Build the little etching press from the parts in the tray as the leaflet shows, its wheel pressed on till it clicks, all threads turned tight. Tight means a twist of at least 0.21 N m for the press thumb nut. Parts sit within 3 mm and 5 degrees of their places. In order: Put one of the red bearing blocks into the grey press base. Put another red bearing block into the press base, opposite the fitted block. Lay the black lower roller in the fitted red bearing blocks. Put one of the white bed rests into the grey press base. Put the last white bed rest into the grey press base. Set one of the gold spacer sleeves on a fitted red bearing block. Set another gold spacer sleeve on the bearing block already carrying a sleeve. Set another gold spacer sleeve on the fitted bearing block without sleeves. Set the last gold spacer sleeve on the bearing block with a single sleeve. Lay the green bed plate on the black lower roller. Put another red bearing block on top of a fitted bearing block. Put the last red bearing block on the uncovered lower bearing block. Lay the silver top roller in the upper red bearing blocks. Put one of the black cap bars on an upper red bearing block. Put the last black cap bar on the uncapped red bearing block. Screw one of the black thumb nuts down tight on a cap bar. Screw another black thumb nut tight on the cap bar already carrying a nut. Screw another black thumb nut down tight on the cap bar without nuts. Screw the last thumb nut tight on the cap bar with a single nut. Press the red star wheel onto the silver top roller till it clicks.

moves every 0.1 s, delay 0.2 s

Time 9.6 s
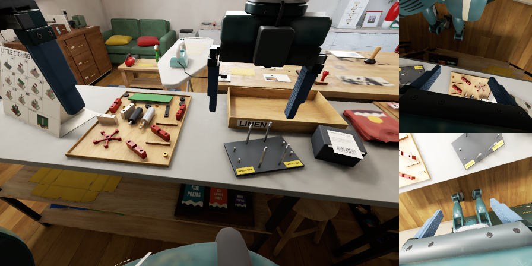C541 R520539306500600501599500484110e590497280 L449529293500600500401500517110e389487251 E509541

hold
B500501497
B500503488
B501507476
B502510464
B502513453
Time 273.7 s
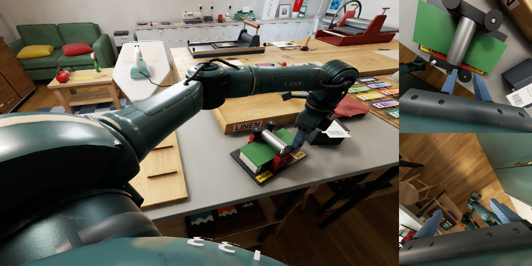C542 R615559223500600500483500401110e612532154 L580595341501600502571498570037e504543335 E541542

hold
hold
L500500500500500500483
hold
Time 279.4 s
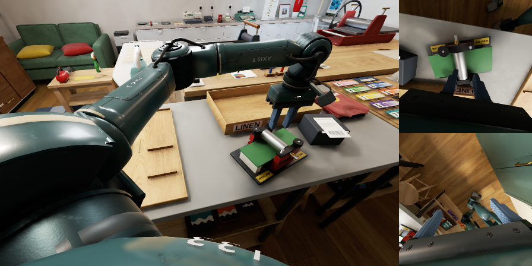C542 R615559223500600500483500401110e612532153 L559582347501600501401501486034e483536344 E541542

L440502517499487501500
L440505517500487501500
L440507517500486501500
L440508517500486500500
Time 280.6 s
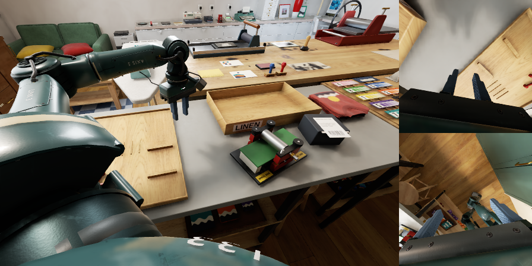C542 R615559223500600500483500401110e612532153 L482590370500600500428500431034e416541334 E541542

L441508516500486501500
L441509516500486500500
L441508516500487500500
L441508516501487501500e488501486
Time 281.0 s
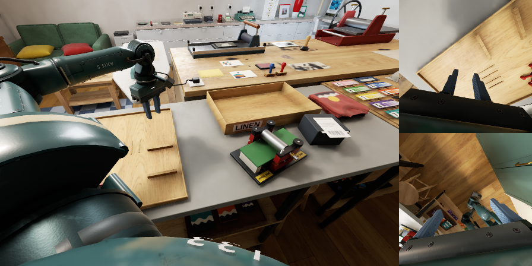C542 R615559223500600500483500401110e612532154 L457594378500600499443500418034e404540324 E541542

Re501502501 L441508516501486501500e492503489
L441508516500486500500
L442508516500487500500
L441509516500487501500
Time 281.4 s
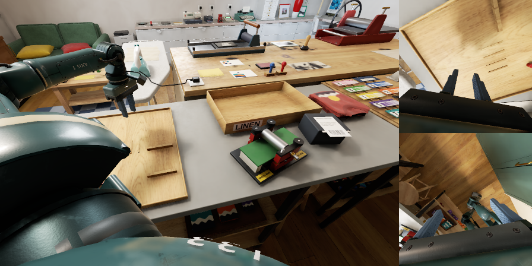C542 R615558223500600500483500401110e612532154 L431597386500600500461500408034e399539318 E541542

L442509516501487501500
L443508516501487501500
L446508515500487500500
L457507512500489500500
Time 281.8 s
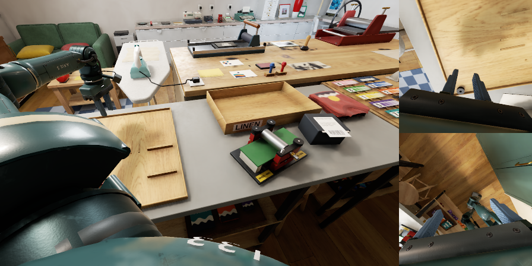C542 R615558223500600500483500401110e612532154 L406601393500600499480500402034e399539318 E541542

L470505509501493501500
L485502506501497501500
hold
L500500501
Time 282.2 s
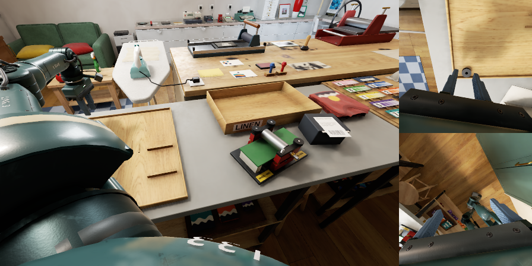C542 R615558223500600500483500401110e612532154 L387604399500600500496500400034e407541327 E541542

hold
hold
hold
hold
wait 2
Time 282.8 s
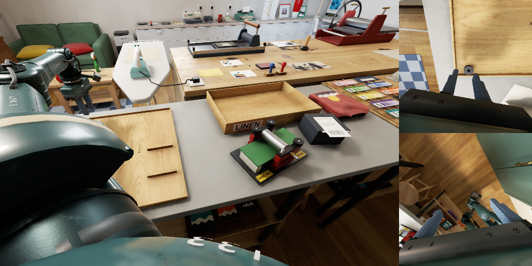C542 R615559223500600500483500401110e612532154 L386604400500600500497500400034e408542328 E541542

Le501497502
L501501500
hold
L499504501
L496511505499501500500e519507516
L495518507500502500500e533514526
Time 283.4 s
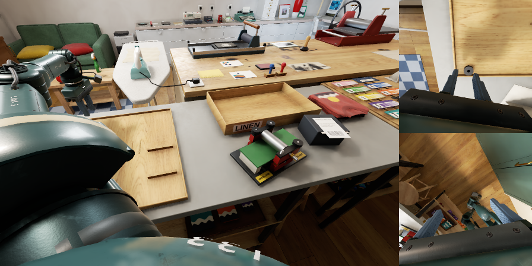C542 R615560223500600500483500401110e612532153 L386605400500600500497500400034e408542328 E541542

L497519507501502500500e531519521
L499518502501502501500e519519511
L500512502e510511504
L501507502
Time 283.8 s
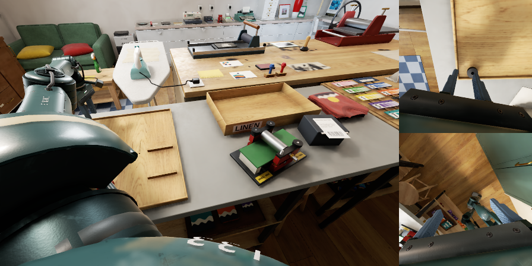C542 R615560223500600500483500401110e611532153 L384612402500600500495500400034e419548335 E541542

hold
L500501500500500500500
hold
hold
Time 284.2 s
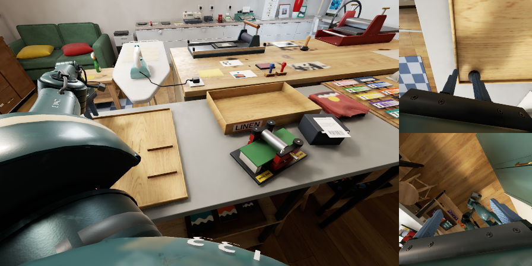C542 R615559223500600500483500401110e612532154 L385615402499600501494501400034e421550337 E541542

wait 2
L501500499
L503500496
Re499500500 L505501494e464483477
L505502493
L504499495
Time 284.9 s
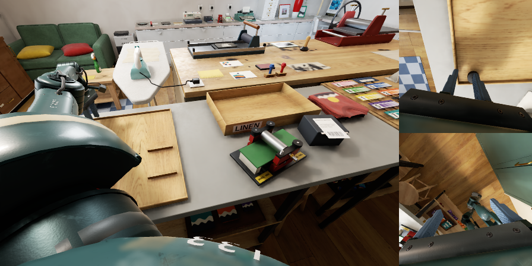C542 R615561223500600500483500401110e611534153 L385618401500600500494500400034e420551336 E541542

hold
hold
L500500500
hold
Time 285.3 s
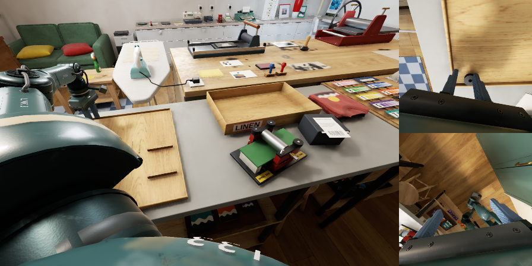C542 R615559223500600500483500401110e612532154 L387616399500600501494501400034e409545328 E541542

L500494500
L500486500499500500506
L500481496
L499479492
L497481489500500499500
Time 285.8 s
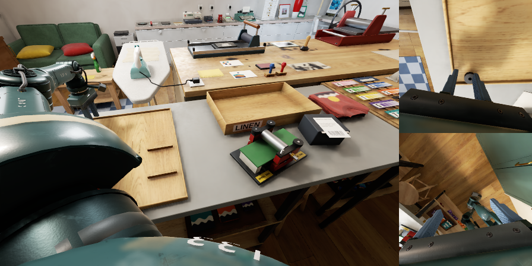C542 R615559223500600500483500401110e612532154 L387613399499600500493500400034e409544328 E541542

L498486488
L499493491
hold
L500500499
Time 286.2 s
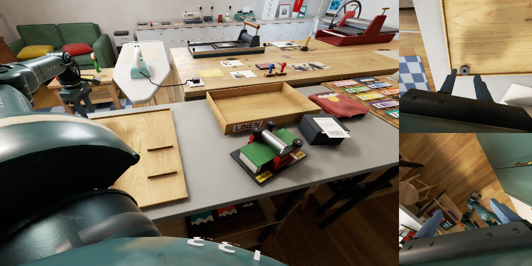C542 R615559223500600500483500401110e612532154 L386605395500600500493500400040e402540322 E541542

hold
L500500500499500500504
L498500501499496500500
L496500503500489500500
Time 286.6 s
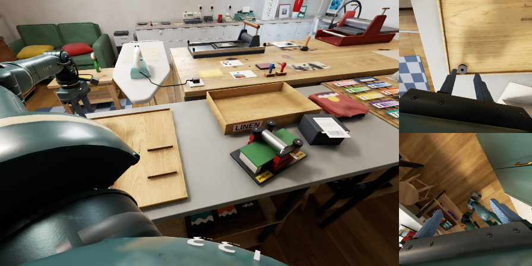C542 R615559223500600500483500401110e612532154 L386605394500600500493500400040e401539321 E541542

L495500504500484501500
L496501504500485501500
L497501503500490500500
L498500501500495500500
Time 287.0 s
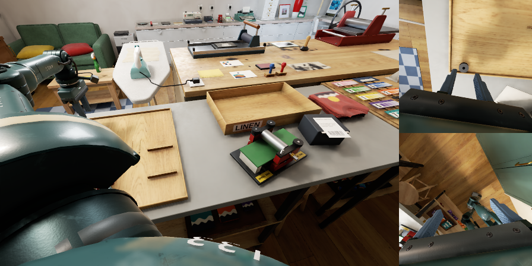C542 R615559223500600500483500401110e612532154 L384605395500600499510499401044e403540323 E541542

hold
hold
hold
hold
hold
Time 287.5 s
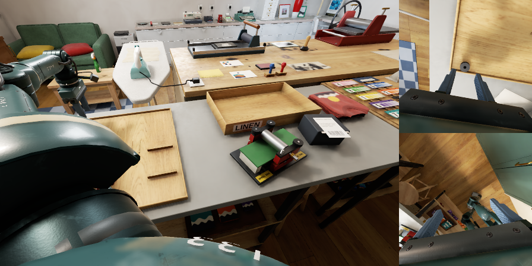C542 R615559223500600500483500401110e612532154 L384605396500600499517499401044e404541324 E541542

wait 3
L498504505
L497508509501499500500
L498511511
L498510511500499500500
L500508508500499500500e536514526
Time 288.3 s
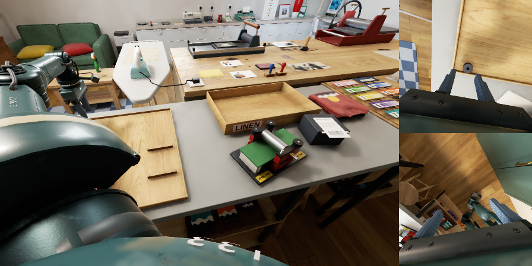C542 R615559223500600500483500401110e612532153 L383607398500600500518500402044e407542327 E541542

L501505503e518507512
hold
hold
hold
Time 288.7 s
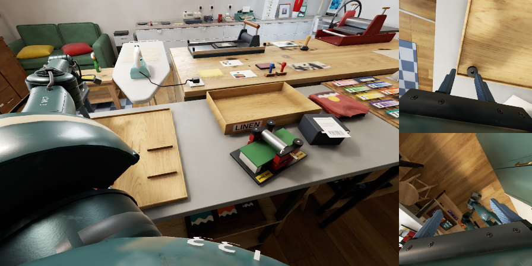C542 R615559223500600500483500401110e612532154 L382610401500600500519500402044e419547336 E541542

hold
L500500500
L500501500500500500496
L499503497e482497487
L500502493500499500500
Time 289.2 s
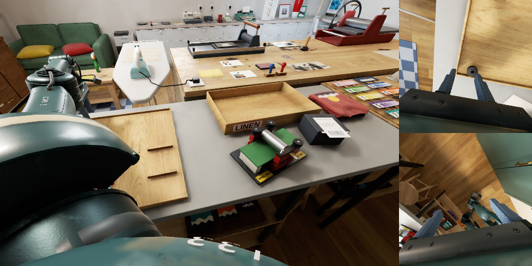C542 R615559223500600500483500401110e612532154 L382610401500600500519500402044e419547336 E541542

L501500490
L503501490
L502502494
hold
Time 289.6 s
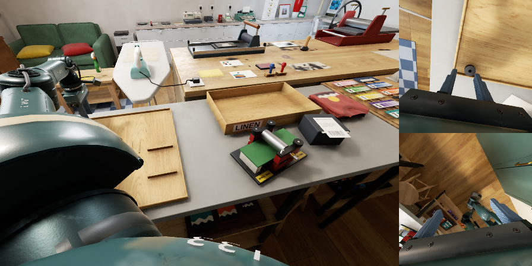C542 R615559223500600500483500401110e612532154 L383611398500600500520500402040e409544329 E541542

hold
hold
L500508500
L500515500501500500500
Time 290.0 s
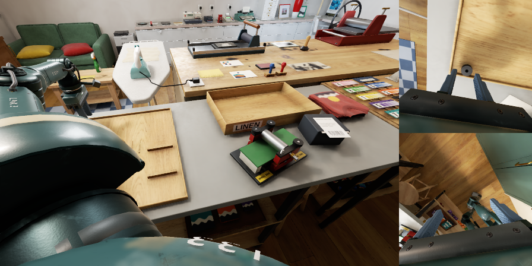C542 R615559223500600500483500401110e612532154 L383611397500600500520500402040e406543326 E541542

L500516501
L500512500
L500506500
hold
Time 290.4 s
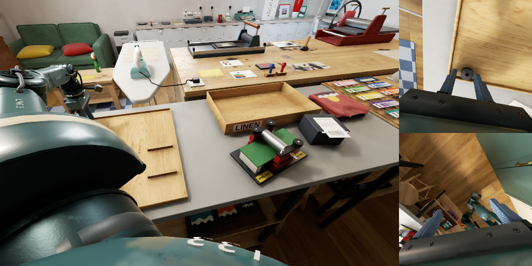C542 R615559223500600500483500401110e612532154 L383617397500600501520500402040e407544327 E541542

hold
L500500500500500500470
hold
hold
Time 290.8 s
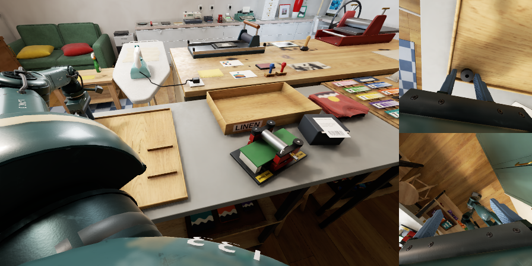C542 R615559223500600500483500401110e612532154 L383618396500600501520500402039e408545327 E541542

hold
hold
hold
L500485500
L502469499
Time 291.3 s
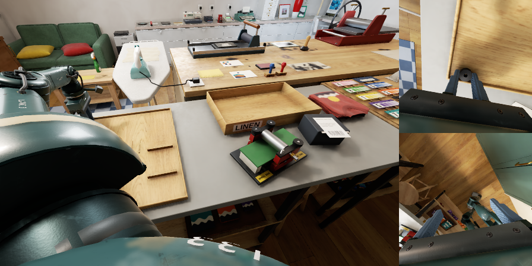C542 R615559223500600500483500401110e612532154 L383618396500600501520500402027e408545327 E541542

L509458497500497500500
L519457494499494500500
L533470490500489500500
L546486485500484500500
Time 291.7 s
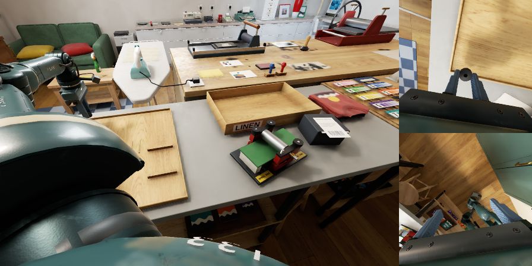C542 R615559223500600500483500401110e612532154 L386604396500600501523501403027e404540324 E541542

L554495482500481500500
L557497482500480499500
L558497481500480499500
L559497481499480499500e498501497
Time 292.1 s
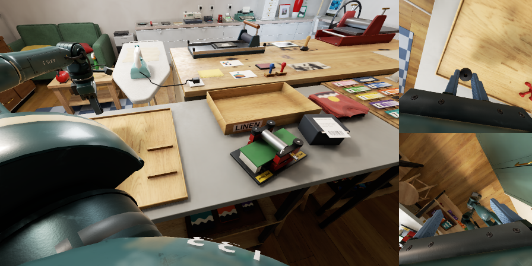C542 R615559223500600500483500401110e612532154 L405597389499600501545501411027e397534314 E541542

L558497482499481499500
L558498482500481500500
L558498481500480500500
L558497481500480499500
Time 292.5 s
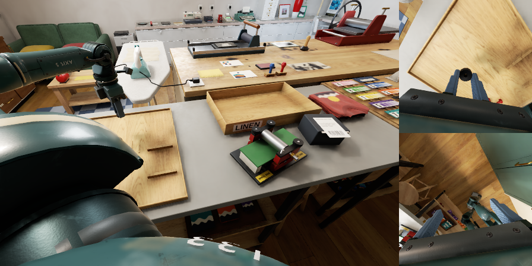C542 R615559223500600500483500401110e612532154 L430595380500600501568501427027e396533312 E541542

L558497481500480499500
L558497481500480500500
L558497482500480500500
L558496481500480499500
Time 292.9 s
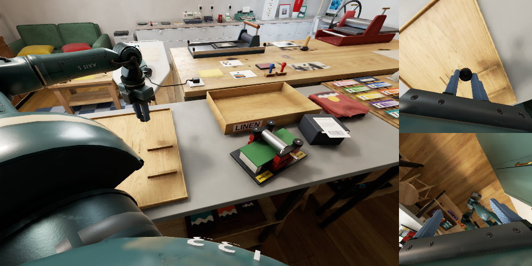C542 R615559223500600500483500401110e612532154 L455594371500600501587501450027e399535318 E541542

L557496481500480499500
L557497481499480500500
L558497481499480500500e539515529
L558497481500480500500
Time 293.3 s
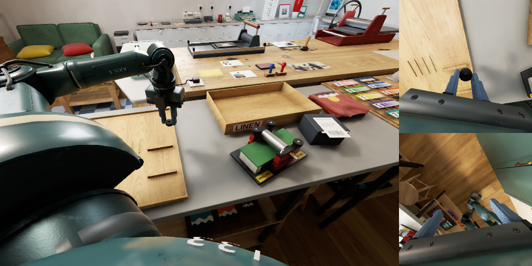C542 R615559223500600500483500401110e612532154 L479592362500600500597500477027e409542329 E541542

L557496481501480500500
L557497481500480500500
L557496481500480500500
L557497480500481500500e554507514
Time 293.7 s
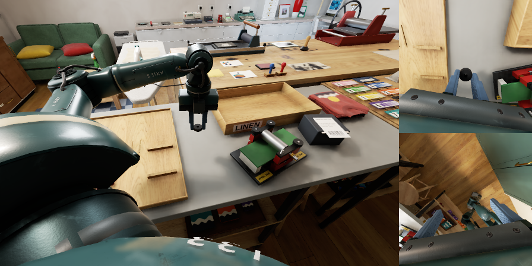C542 R615559223500600500483500401110e612532154 L504590354500600500600500506027e428549340 E541542

L558497480500481499500e554496511
L557497481500480499500e555493507
L557497481500480500500e556489503
L557498480500480500500e554488499
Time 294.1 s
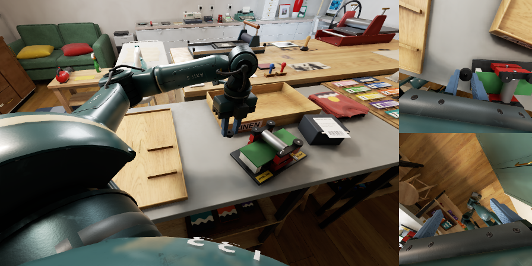C542 R615559223500600500483500401110e612532154 L528589345500600500594500534027e451551347 E541542

L557498481501481499500e554493494
L554499482501482499500
L544500485500485500500
L531501489500489500500
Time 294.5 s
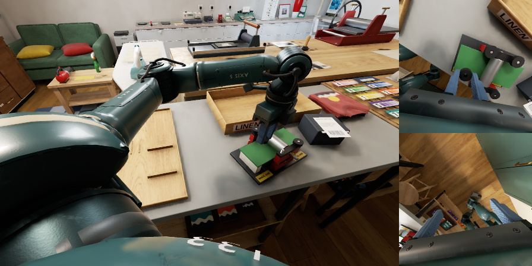C542 R615559223500600500483500401110e612532154 L552587336500600500580500560027e476547346 E541542

L517500494500494499500
hold
hold
L499500501500500500500
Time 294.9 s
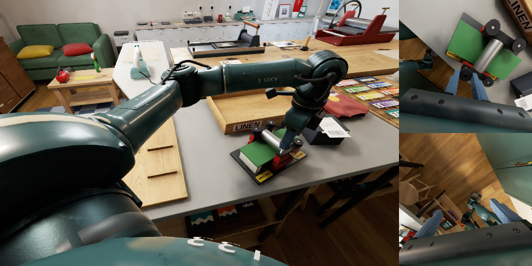C542 R615559223500600500483500401110e612532154 L564588332500600500571500570027e490547342 E541542

hold
L500500500
L500501500500498500500
L501504500501484499500
L501508500501470499500
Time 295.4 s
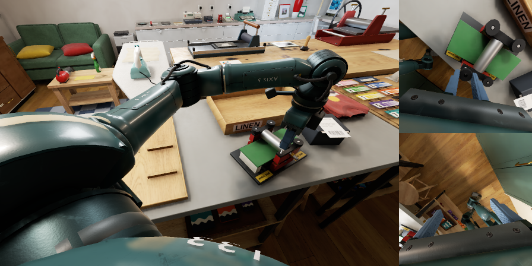C542 R615559223500600500483500401110e612532154 L564588332500600500571500571027e490547342 E541542

L500510499500475499500
L500511499500488499500
L500510500
L500509500
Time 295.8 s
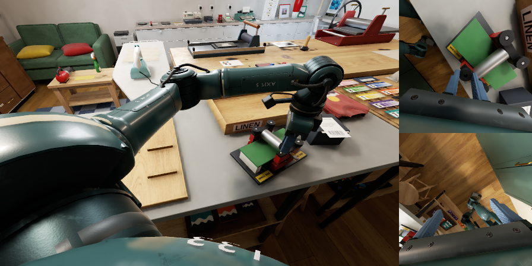C542 R615559223500600500483500401110e612532154 L564591332502600500545499589027e489549342 E541542

L500506500
hold
hold
L500500500
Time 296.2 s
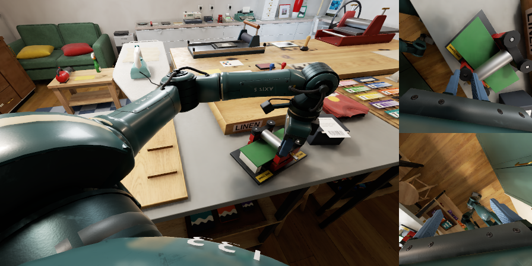C542 R615559223500600500483500401110e612532154 L564593332502600500544499590027e489550342 E541542

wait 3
L500501500500523500500
L500502500501546500500
L500502501501555500500
L501502501501555500500
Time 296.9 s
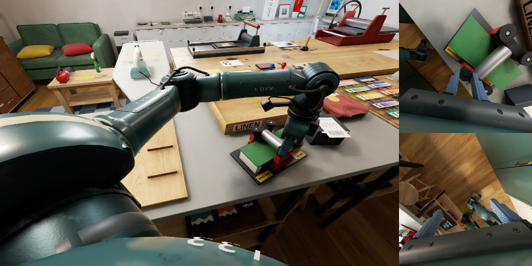C542 R615559223500600500483500401110e612532154 L564594332502600500563498577027e489550342 E541542

L501502501501555500500
L501502501500555500500
L501502501500556500500
L501502501501556499500
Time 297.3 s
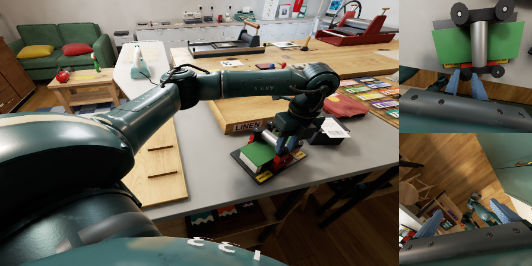C542 R615559224500600500483500401110e612532154 L564594332502600500600498507027e489549342 E541542

L502502501501555499500
L502502501501555500500
L502502501500556500500
L502502501500556499500
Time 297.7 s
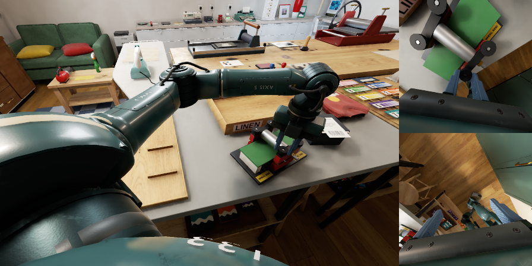C542 R615559223500600500483500401110e612532154 L564594332501600500573499432027e489547343 E541542

L503502501501556499500
L503502500501555499500
L503502500500555499500
L503502500500556499500
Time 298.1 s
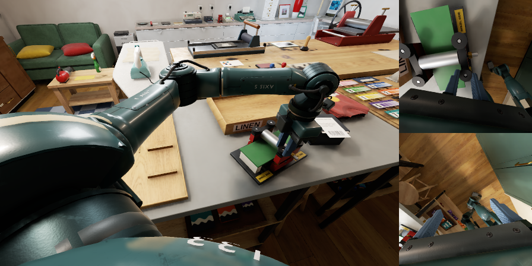C542 R615559223500600500483500401110e612532154 L564594332501600501499501400027e489546343 E541542

L503502500500556499500
L503502500500556499500
L503502499500556499500
L503502499500556499500
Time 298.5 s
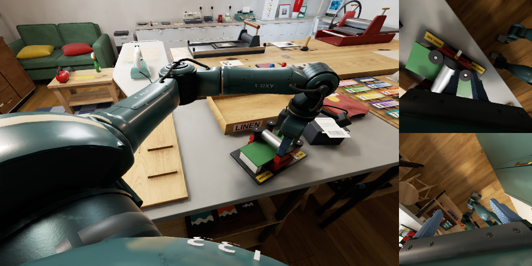C542 R615559223500600500483500401110e612532154 L564594332501600501426501432027e489545343 E541542

L502502499500556499500
L502502499500556499500
L502502499500555499500
L502502499500555499500
